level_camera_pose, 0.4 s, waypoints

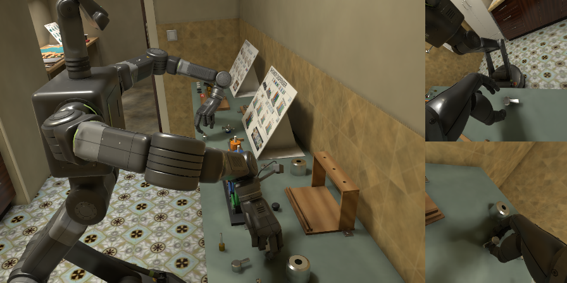R 100 633 664, 0 100 0, 41 0 -91, 15, tips 15 32 123, 25 61 125, 6 62 125, -10 40 59, -21 39 54. L -68 592 1373, 0 100 0, 77 0 64, 46, tips 15 -17 124, 24 -77 126, 6 -77 125, -10 -40 66, -21 -39 60. Base. Camera 1470, -3 43 90, 100 7 0
R525658416500600500541500409015t500500500i500500500m500500500r500500500l500500500 L483648593500600500577500564046t500500500i500500500m500500500r500500500l500500500 B500500500

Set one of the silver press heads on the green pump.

R525652416500600500546500411001t502524490i498488496m500486494r500501498l500501498 L483648593500600500580500559046t500501500l500500499
